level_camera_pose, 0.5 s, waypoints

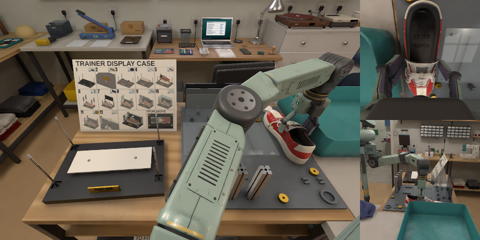R 435 455 463, -1 100 -1, -100 -1 -1, 85. Base. Head -29 41. Camera 535, 0 66 75, 100 0 0
R609614366499600499400499499085 B500500500 E500500

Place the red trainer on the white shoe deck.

R609626366500600499400500499085
